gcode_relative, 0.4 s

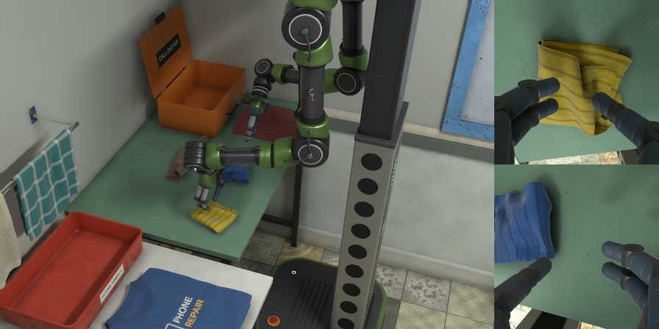R 363 -159 87, 14 26 -96, 18 -96 -23, 49, tips 0 -34 145, 12 33 146, -12 33 147. L 360 219 64, 3 2 -100, -28 -96 -2, 32, tips 0 24 144, 12 -25 146, -12 -25 146. Base. Camera -278 1647 1401, 27 -75 -60, -94 -34 1

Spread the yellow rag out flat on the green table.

T1 G91 G1 X0.0 Y0.0 Z0.0 A0.0 B0.0 C0.0 S49.4
T2 G91 G1 X1.0 Y-8.4 Z-21.7 A0.1 B0.8 C-0.2 S34.0
T2 M100 (thumb) 0.0 -0.5 0.8
T2 M100 (index) 0.0 0.7 0.0
T2 M100 (middle) 0.0 0.3 0.0
